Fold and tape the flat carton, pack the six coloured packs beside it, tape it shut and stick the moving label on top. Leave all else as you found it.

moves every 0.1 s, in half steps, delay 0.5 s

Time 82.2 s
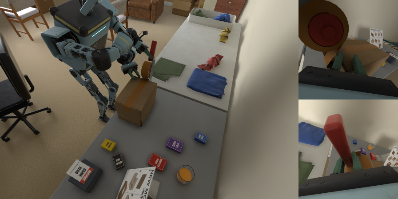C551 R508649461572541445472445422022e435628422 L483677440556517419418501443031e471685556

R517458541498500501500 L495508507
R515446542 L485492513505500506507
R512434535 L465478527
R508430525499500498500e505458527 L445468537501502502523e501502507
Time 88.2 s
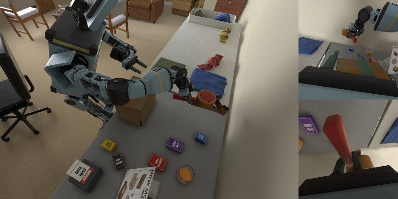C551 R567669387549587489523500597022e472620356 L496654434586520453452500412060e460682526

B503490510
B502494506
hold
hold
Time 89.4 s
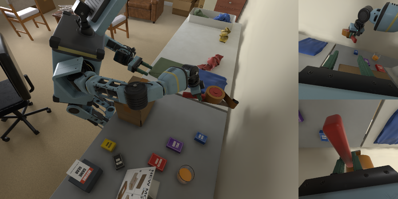C551 R581669393550587494512500599022e490620351 L505655432590520462462500408060e460682519

R501594507
R501592507
R500594506
R500592503
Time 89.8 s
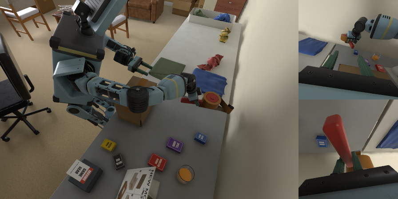C551 R581685394549587494512500599022e491626352 L505655432590520462462500408060e460682519

R500582500
R500558500
R500530500
R500510500
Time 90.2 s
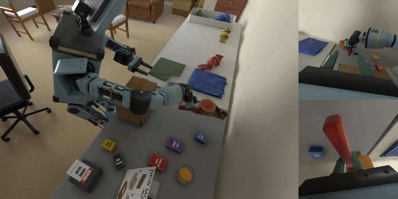C551 R582707395550587494511500599022e493636355 L505655432590520462462500408060e459682519

hold
hold
hold
R501500502500500500528
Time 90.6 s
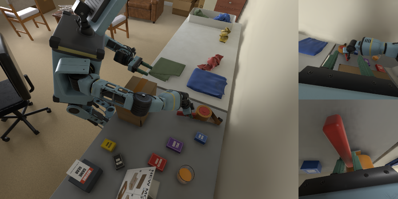C551 R582723396550587495511500599022e494645360 L505655432590520462462500408060e459682519

hold
hold
hold
hold
R499500498
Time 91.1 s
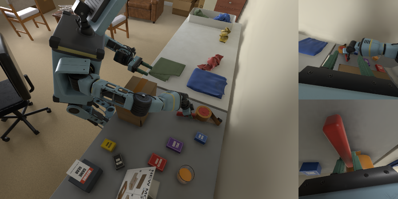C551 R582724395549587495511500599022e493647360 L505654432590520462462500408060e459682519

hold
hold
hold
R481460503500500500504e495466473
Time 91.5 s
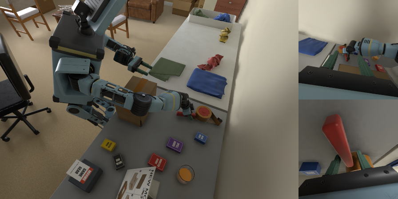C551 R582724396550587495511500599050e494647361 L505655432590520462462500408060e459682519

R460420506501500502506
R454408508505506503500 L500502506497500503500
R455426510512516508500 L502506514492502507500
R465450512524528516500 L505514527486504515500
R469468513537538521500 L509518537480504520497
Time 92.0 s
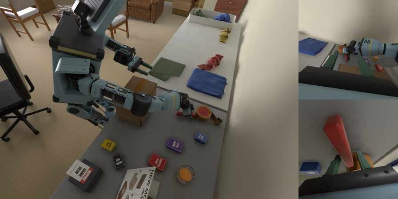C551 R582724396550587495511500599050e494647360 L505655432590520462462500408060e459682519

R469478516541544526500 L508520540479504521500
R471478515541546526500 L507520542480504523500
R472476516539546524500e493494485 L507522542478504524500e475512548
R471476515539546524500e489494481 L507522542477506522500
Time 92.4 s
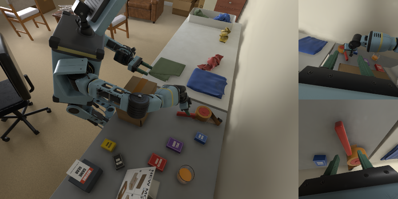C551 R573707397547588496516496599056e491636350 L505655433590521461461496408060e459683520

R472476516539544527500e490500482 L505520543479506521500
R472476516538544528500 L503520543480504523500
R472476514535544531500 L500522543478504524500
R471472515533544532500 L498518544477506522500
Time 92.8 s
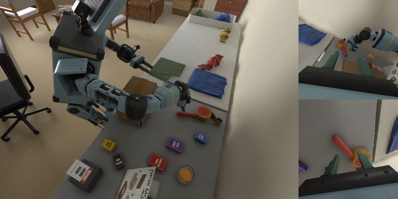C551 R566701400532594509548476584056e489635347 L507659442584529455461476411057e453687529

R471476515531544536500 L498520547477506522500
R472476516531542536500 L497520545478504524500
R472474516530542538500 L495522546478504524500
R473472515528542539500e486498483 L495520546480506523500
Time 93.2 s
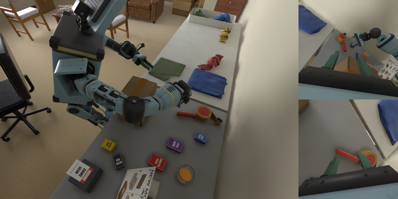C551 R560696403519594527578469554056e487635343 L508664451577535447464455418057e446689540

R472472516530542540500e488498484 L495520546478506524500
R472470516528540542500 L495520546476504524500
R472472516527538543500 L495520546477504522500
R473470515525536544500 L498518547478506524500
